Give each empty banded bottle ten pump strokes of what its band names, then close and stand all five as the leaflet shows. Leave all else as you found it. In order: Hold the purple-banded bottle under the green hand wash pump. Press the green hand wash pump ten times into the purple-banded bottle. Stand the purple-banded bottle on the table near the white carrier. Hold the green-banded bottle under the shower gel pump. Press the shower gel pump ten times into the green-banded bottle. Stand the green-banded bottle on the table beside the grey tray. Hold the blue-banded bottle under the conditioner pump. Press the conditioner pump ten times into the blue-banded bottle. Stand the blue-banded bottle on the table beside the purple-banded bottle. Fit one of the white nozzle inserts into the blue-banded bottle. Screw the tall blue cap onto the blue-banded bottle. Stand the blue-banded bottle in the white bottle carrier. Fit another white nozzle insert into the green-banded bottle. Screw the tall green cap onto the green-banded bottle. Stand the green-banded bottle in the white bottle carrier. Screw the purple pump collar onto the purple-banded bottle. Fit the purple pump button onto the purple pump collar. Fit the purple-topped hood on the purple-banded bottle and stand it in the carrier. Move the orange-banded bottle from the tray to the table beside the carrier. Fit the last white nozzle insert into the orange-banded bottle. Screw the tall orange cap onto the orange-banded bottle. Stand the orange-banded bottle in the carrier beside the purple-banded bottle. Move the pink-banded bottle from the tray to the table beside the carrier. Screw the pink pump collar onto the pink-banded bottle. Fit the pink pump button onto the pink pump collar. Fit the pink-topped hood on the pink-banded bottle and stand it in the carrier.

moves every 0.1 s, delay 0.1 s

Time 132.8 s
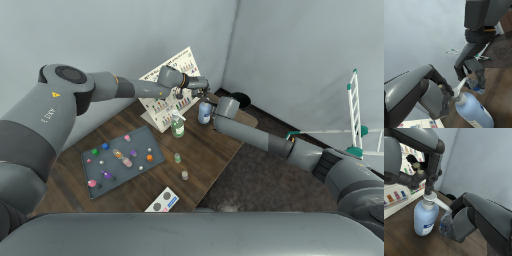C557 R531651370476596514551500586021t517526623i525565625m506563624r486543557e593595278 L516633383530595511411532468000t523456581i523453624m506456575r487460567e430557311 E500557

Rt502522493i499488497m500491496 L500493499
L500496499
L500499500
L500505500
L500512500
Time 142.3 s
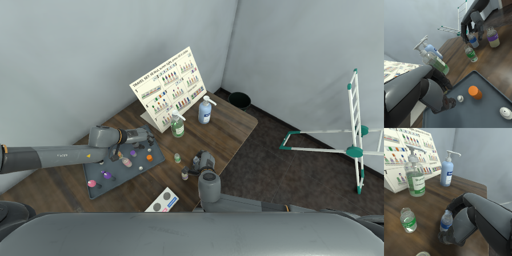C557 R505671311462589525551498586045t517516623i526577625m506577624r487540566e592611244 L444665332507599510413511451021t517472624i525434624m506434625r487460567e378560267 E500557

L501516495
L500518497
L501516498
L501511499
L500505500
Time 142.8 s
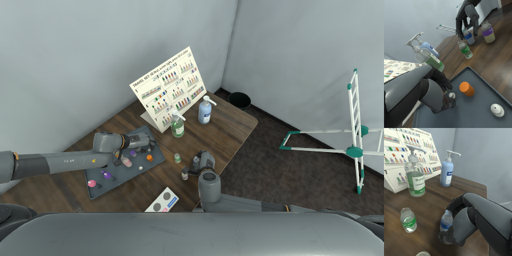C557 R505671311462589525551498586045t517516623i526577625m506577624r487540566e592611244 L444673330507599509413511451021t517472624i525434624m506434625r487460567e379568266 E500557

hold
L500500500
Lt500496500i500502500m500503500
Lt500494500i500504500m500505500
Lt500494500i500504500m500505500
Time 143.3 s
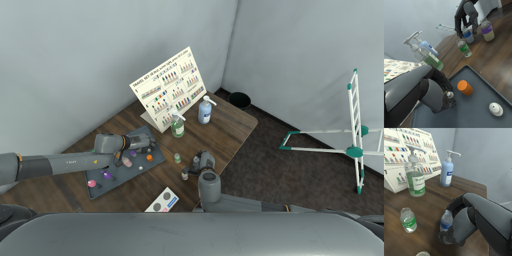C557 R505671311462589525551498586045t517516623i526577625m506577624r487540566e592611244 L444674330507599510413511451020t517471624i525435624m506435625r487460567e379569266 E500557

Lt500495500i500505500m500505500
Lt500495500i500505500m500505500
Lt500495500i500505500m500505500
Lt500497499i500501500m500501499
Lt500493497i500502499m500503498r500500498
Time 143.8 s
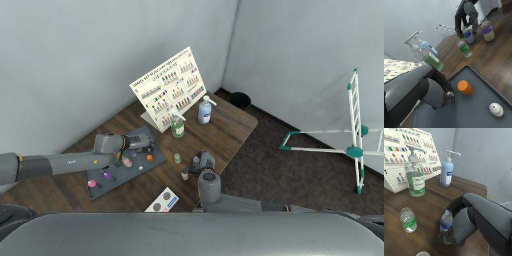C557 R505671311462589525551498586045t517516623i526577625m506577624r487540566e592611244 L444674330507599510413511451007t517465624i525441625m506442625r487460567e379569266 E500557

Lr500500497
Lt500492498i500505499m500505499r500500497
Lt501493498r500500497
Lt501492498i500506498m500505498r500500497
Lt501490497m500506497
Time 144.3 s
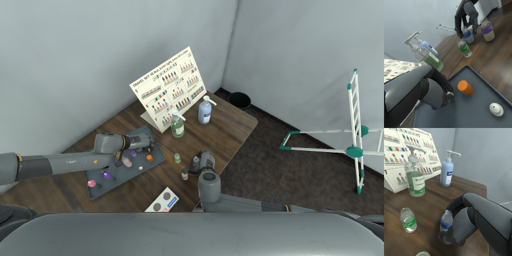C557 R505671311462589525551498586045t517516623i526577625m506577624r487540566e592611244 L444674330507599510413511451004t517462623i524442625m506443625r487460564e379569266 E500557

Lt501489497r500499498
hold
Lt502487496i500506498m500507497r500499498
hold
Lt502486495i499508497m500508496r500499498
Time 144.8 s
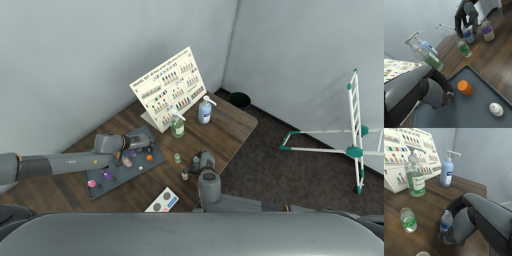C557 R505671311462589525551498586045t517516623i526577625m506577624r487540566e592611244 L444674330507599510413511451003t517462624i524442624m506443625r487459560e379569266 E500557

hold
Lt502485495m500509496r500499498
hold
hold
hold
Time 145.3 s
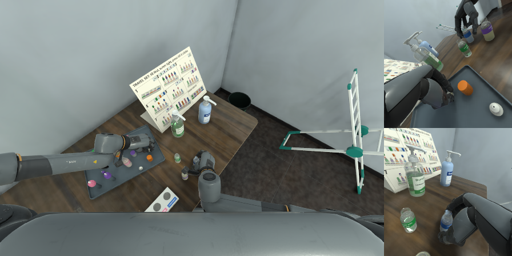C557 R505671311462589525551498586045t517516623i526577625m506577624r487540566e592611244 L444674330507599510413511451002t517462623i524442624m506443625r486457558e379569266 E500557

hold
hold
hold
Re499501495
Re493506480
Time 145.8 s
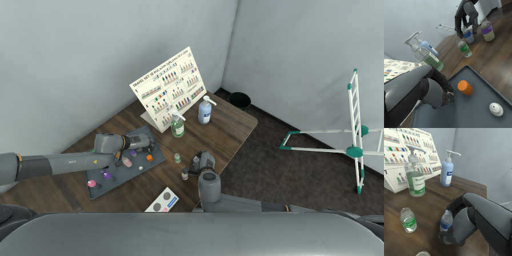C557 R505671311462589525551498586045t517516623i526577625m506577624r487540566e592611244 L444674330507599510413511451002t517461623i524442624m506443625r486457557e379569266 E500557

R499500500e486510467
Re482510462
R500499500501500500500e479508462
Re476506462
Re473504464
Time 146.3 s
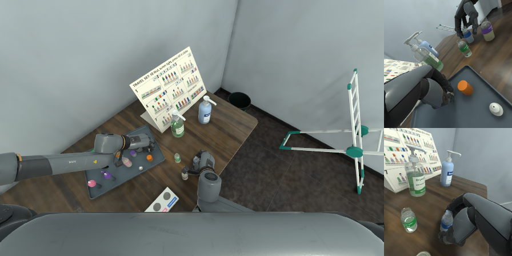C557 R505671311462589524550498586045t517516623i526577625m506577624r487540566e584615228 L444674330507599510413511451002t517461623i524442624m506443625r486457557e379569266 E500557

Re470502466
R501498500t500496500i500504500m500505500e474500471 L500498500
R504492498t500492500i501509500m500509500e489498481 L500491500
R507484496501500501500 L501479501
R511479494502499504500 L502465500
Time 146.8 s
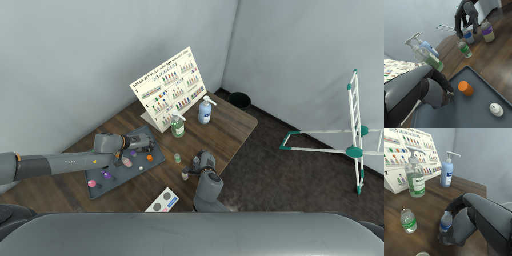C557 R506669311462589525550498586053t516512624i527581625m506581624r487540566e571616212 L444672330507599510413511451002t517461623i524442624m506443625r486457557e379567266 E500557

R512483495503497507500i500501500 L505458499
R511497500505496509500 L512464496
R511509505506495512500 L522475493
R514516509507494515500 L535486490
R520516509507493518500 L547493487
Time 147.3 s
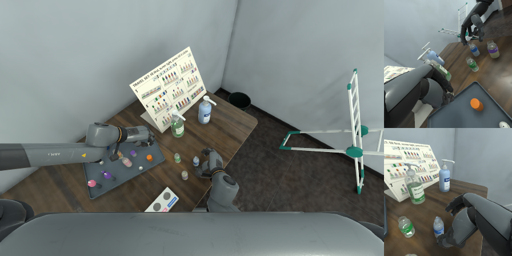C557 R511665310449581528545498589061t516508623i527586625m506586624r487540566e580611207 L450654329507599510414511451002t517461623i524443624m506443625r486457557e376553267 E500557

R526506505507492519500 L556496483
R527497499507492518500 L560497481
R520496494505494515500 L561498481
R510498491504495513500 L560499481
R499502490504495512500 L557499482e527528526
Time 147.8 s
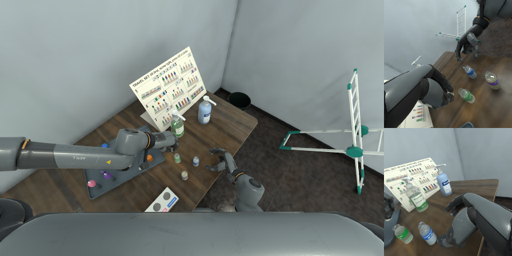C557 R522667311422557528533500594061t516508623i527586625m506586624r487540566e579608199 L480652319506599509413510451002t517461623i524443624m506443625r486457557e383563276 E500557

R492505492503496511500 L550499485
R488505498502497508500 L536500489
R488504502501498504500 L522503494
L509509497
R497501501 L502511499t502487495m500510495r500500499
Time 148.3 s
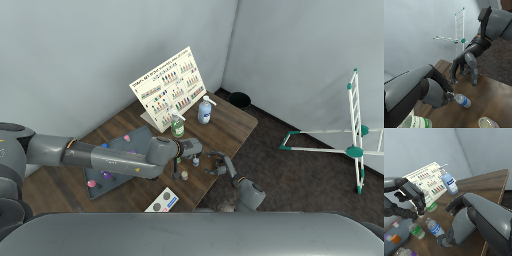C557 R518668308412541524527500596061t516508623i527586625m506586624r487540566e571610198 L503652312506599509414510451002t517461623i524443624m506443625r486457557e395575286 E500557

R499500500
L500502500
hold
hold
hold
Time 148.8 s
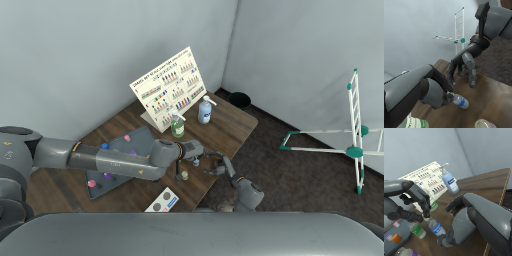C557 R517668308412541524526500596061t516508623i527586625m506586624r487540566e571610198 L504655311507599509414510451002t517461623i524443624m506443625r486457556e396578285 E500557

hold
hold
hold
hold
R494502501t500504500i500497500m500497500 L500502501500500502500
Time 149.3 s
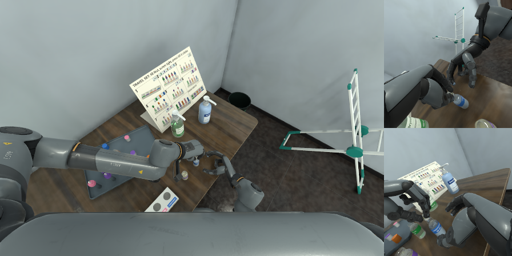C557 R517668308412541524526500596061t516508623i527586625m506586624r487540566e571610198 L504655311507599509414511451002t517461623i524443624m506443625r486457556e396578285 E500557

R488505503i500495500m500495500 L501505502500500503500
R482507505t500502500i500499500m500499500 L501506502
R478508505t501509500i500497500m500496500r500500499 L501506501
R481507503t500503500i500498500m500499500r500499500 L500504500
R487504502t501510499i500494499m500494499r500500498
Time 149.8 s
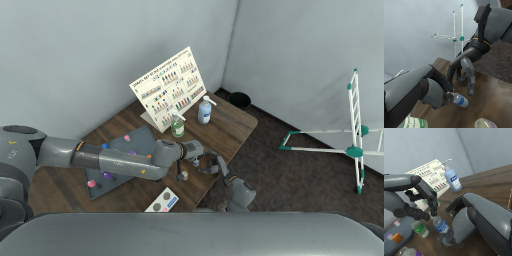C557 R510671310412541524526500596054t517513624i527583625m506582624r487540566e565613201 L504658312504599509413508451002t517461623i524443624m506443625r486457556e398579286 E500557

R494502501t500497500i500499500m500501500r500500501
Ri500501500m500501500
hold
hold
Rt500501500i500499500
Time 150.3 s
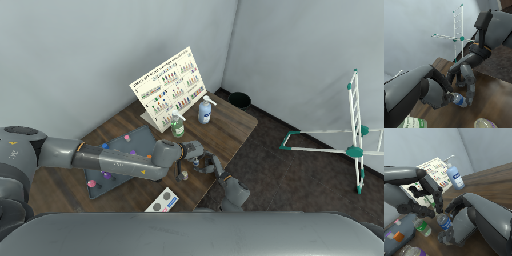C557 R506672311412541524526500596051t517514624i527580625m506581624r487540567e563614202 L504658312504599510413508451002t517461623i524443624m506443625r486457556e398579286 E500557

Rt500502500 L500504500m500510494
Rt500509499i500496500m500496500r500500498 L500507500
Rt500501500i500499500m500499500r500500499 L499510499
Rt500508499i500495499m500496499r500500499 L499512499t502485495i500505498
R500501501t500497500i500501500m500499500r500500501 L498512499499500501500t501484494i499506498m500507497
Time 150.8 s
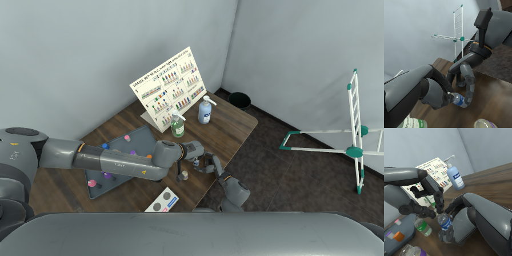C557 R507672311412541524526500596044t517518623i526578625m506579624r487540566e563614202 L504659313505599510413509451002t517462623i524444624m506444624r486457556e398580286 E500557

Ri500501500
Rm500501501 L499508500
L498503500e501497503
L498499500e500494504
L499496500
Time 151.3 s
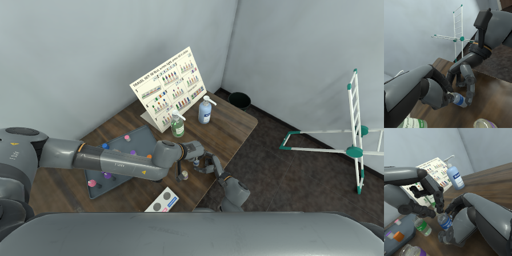C557 R507672311412541524526500596046t517516623i526578624m506578625r487540567e563614202 L504658312504599510413509451002t517462623i524443624m506443624r486457556e398579287 E500557

L500496500
hold
L500499499
hold
hold
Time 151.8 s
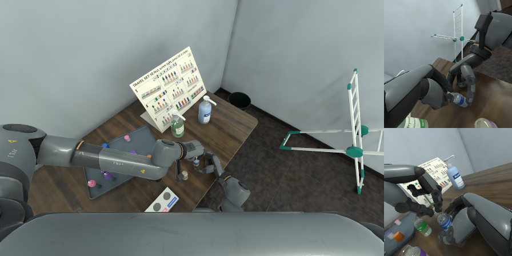C557 R507672311412541524526500596046t517516623i526578624m506578625r487540567e563614202 L504657312504599510413508451002t516461623i524443624m506442625r486457556e398578287 E500557

hold
hold
L500496500
L500492500t503486496m500510496
L500489501
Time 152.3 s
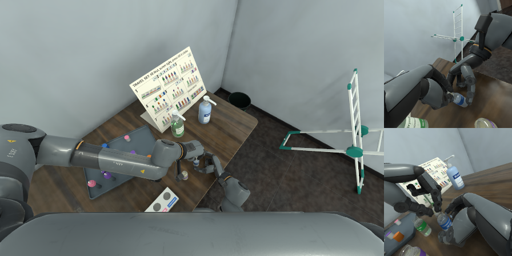C557 R507672311412541524526500596046t517516623i526578624m506578625r487540567e563614202 L504656312504599510413508451002t516461623i524443624m506442625r486457556e398577287 E500557

L500489500
L500495500
L500502500
L500506500
L500506500
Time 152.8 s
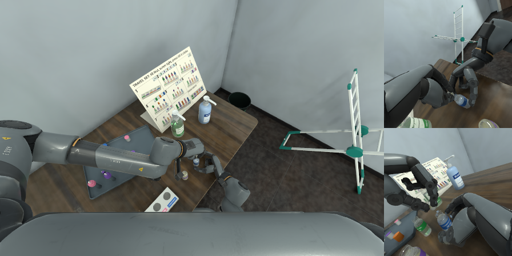C557 R506672311412541524526500596046t517516623i526578624m506578625r487540567e563614202 L504653312504599510413508451002t517461624i524443624m506443625r486457556e397575288 E500557

L500504500
hold
hold
hold
hold
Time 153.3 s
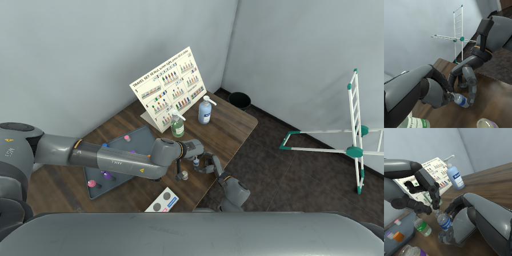C557 R507672311412541524526500596046t517516623i526578624m506578625r487540567e563614202 L504655312504599510413508451002t517461624i524443624m506443625r486457556e397576287 E500557

hold
hold
hold
Lm500510494
hold
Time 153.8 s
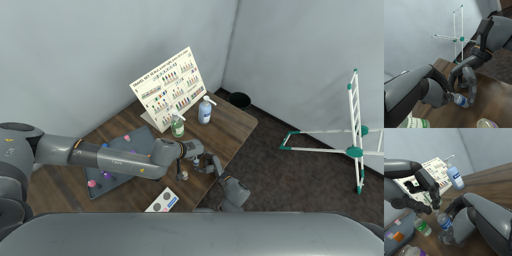C557 R507672311412541524526500596046t517516623i526578624m506578625r487540567e563614202 L504655312504599510413508451002t517461624i524443624m506443625r486457556e397576287 E500557

L501502500
L501504500501500501500
L501506499
L501507499
L500506500
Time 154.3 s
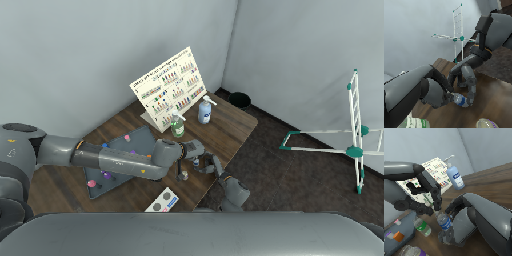C557 R507672311412541524526500596046t517516623i526578624m506578625r487540567e563614202 L504657312503599510413508451002t517461624i524443624m506443625r486457556e398578287 E500557

L500503500
hold
hold
L500501500
L500504500
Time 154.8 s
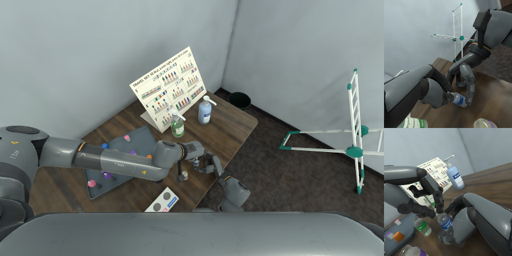C557 R507672311412541524526500596046t517516623i526578624m506578625r487540567e563614202 L504658312503599511413508451002t517461624i524443624m506443625r486457556e399579287 E500557

L500508500
L499511499
L498514499499500501500
L499515500t501484494m500508497
L499514500
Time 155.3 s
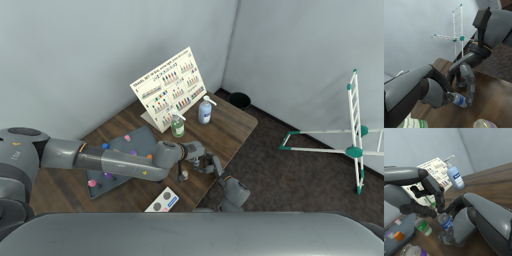C556 R507672311412541524526500596046t517516623i526578624m506578625r487540567e563614203 L505659313504599512413509452002t517462624i524443624m506443624r486457556e399580287 E500557

L498510500
L497505500
L498500500e500495503
L498496500
L499496500
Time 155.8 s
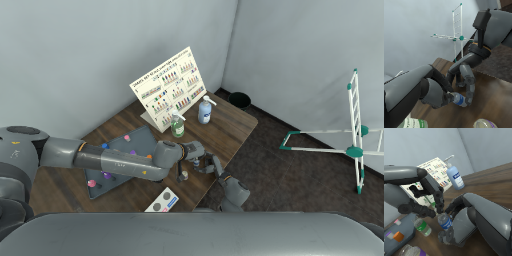C557 R506672311412541524526500596046t517516623i526578624m506578625r487540567e563614202 L504658312503599511413508451002t517461623i524443624m506442625r486457556e399579287 E500557

hold
hold
hold
hold
hold
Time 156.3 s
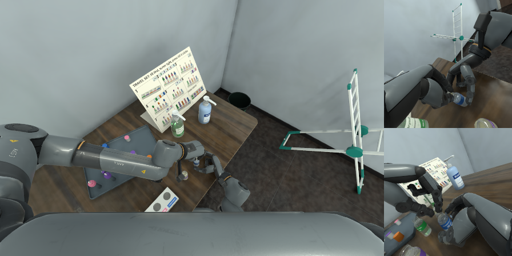C557 R507672311412541524526500596046t517516623i526578624m506578625r487540567e563614202 L504657312503599510413507451002t516461623i524443624m506442625r486457556e398578287 E500557

hold
hold
hold
Lt503486495
hold
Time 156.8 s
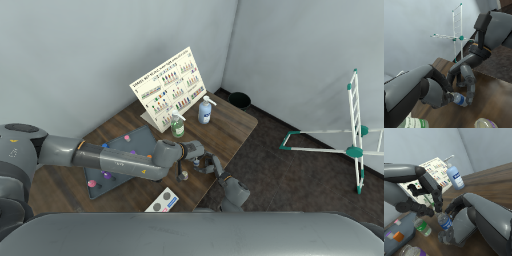C557 R507672311412541524526500596046t517516623i526578624m506578625r487540567e563614202 L504657312503599510413507451002t516461623i524443624m506442625r486457556e398578287 E500557

hold
hold
hold
hold
hold
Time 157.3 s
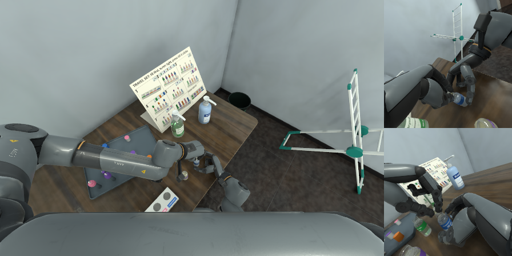C557 R507672311412541524526500596046t517516623i526578624m506578625r487540567e563614202 L504657312503599510413507451002t517461623i524443624m506443625r486457556e398578287 E500557

Lm500510495
hold
hold
hold
hold
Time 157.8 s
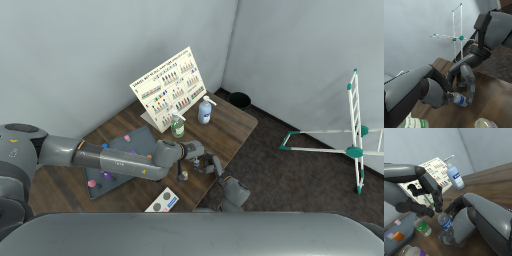C557 R507672311412541524526500596046t517516623i526578624m506578625r487540567e563614202 L504657312503599510413507451002t517461623i524443624m506443625r486457556e398578287 E500557

hold
hold
hold
hold
hold
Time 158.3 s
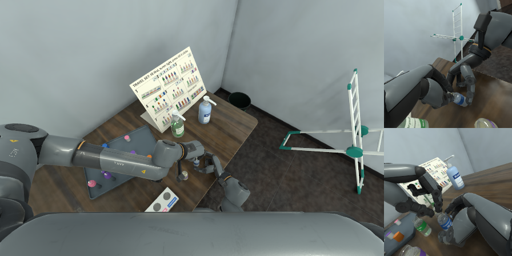C557 R507672311412541524526500596046t517516623i526578624m506578625r487540567e563614202 L504657312503599510413507451002t517461623i524443624m506443625r486457556e398578287 E500557

hold
hold
hold
hold
hold
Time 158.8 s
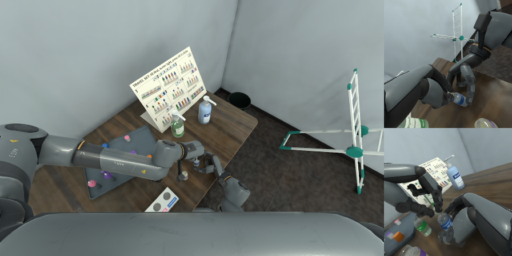C557 R507672311412541524526500596046t517516623i526578624m506578625r487540567e563614202 L504657312503599510413507451002t517461623i524443624m506443625r486457556e398578287 E500557

hold
hold
hold
hold
hold
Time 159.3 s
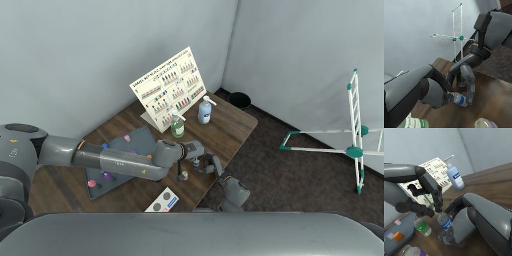C557 R507672311412541524526500596046t517516623i526578624m506578625r487540567e563614202 L504657312503599510413507451002t517461623i524443624m506443625r486457556e398578287 E500557

hold
hold
L500491500
L500483500
L499479500500497500500
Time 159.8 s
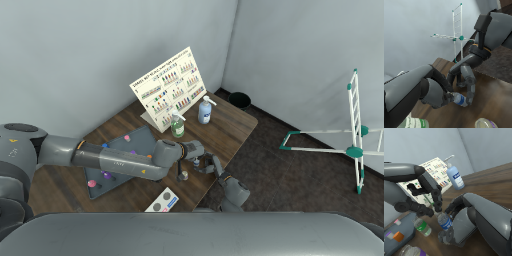C557 R507672311412541524526500596046t517516623i526578624m506578625r487540567e563614202 L504656312503599510413507451002t517461623i524443624m506443625r486457556e398577288 E500557

L496480501500495500500
L486490505500492500500
L474502509500489500500e485496486
L458510513500485500500e478495477
L447514517500482500500e475495470
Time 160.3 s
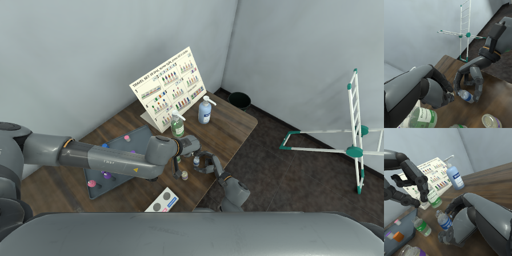C557 R506672311412541524526500596046t517516623i526578624m506578625r487540567e562614202 L498649314502599511420507441002t517461623i524443624m506443625r486457556e393573285 E500557

L440516518500479500500e476494467
L439516518500478500500t501486495m500511494
L439516519500479501500
L440516519500479501500
L445515518500480500500e491494483
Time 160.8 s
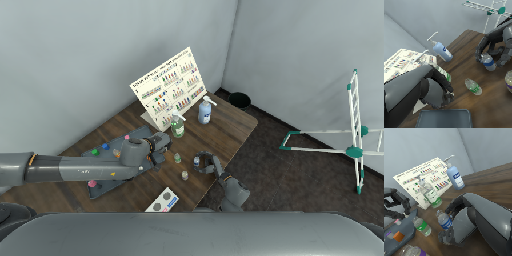C557 R507672311412541524526500596046t517516623i526578624m506578625r487540567e563614202 L466658324498599510448507415002t517461623i524443624m506443625r486457556e381570268 E500557

L452515515500482500500e494497488
L467517510500486501500e499505493
L483520506501489501500e503513498
L494521502501491501500
L499520500500494500500
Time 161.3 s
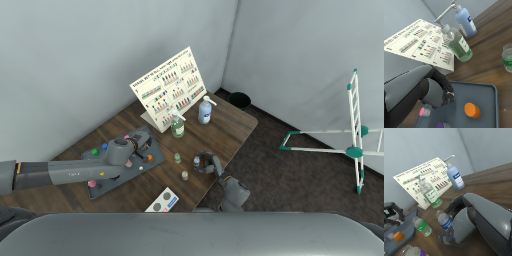C557 R507672311412541524526500596046t517516623i526578624m506578625r487540567e563614202 L444667332495599509476507403002t517461623i524443624m506443625r486457556e379570262 E500557

L500515500
L501511500
hold
hold
hold
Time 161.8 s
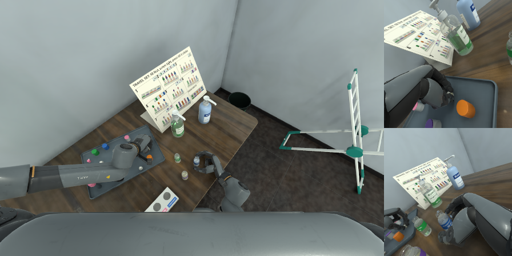C557 R507672311412541524526500596046t517516623i526578624m506578625r487540567e563614202 L443674332494599509482507402002t517461624i524443624m506443625r486457556e381576262 E500557

hold
hold
hold
hold
hold
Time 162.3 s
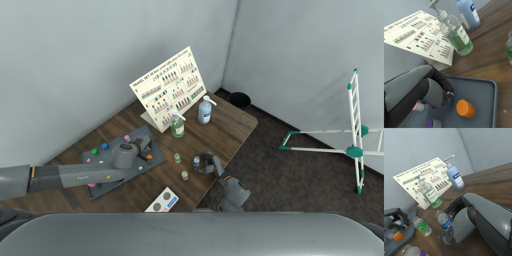C557 R507672311412541524526500596046t517516623i526578624m506578625r487540567e563614202 L443674332494599509482507402002t517461624i524443624m506443625r486457556e381576262 E500557

hold
hold
hold
Lt501492498i500504499m500506497
Lt500499500i500501500m500501500
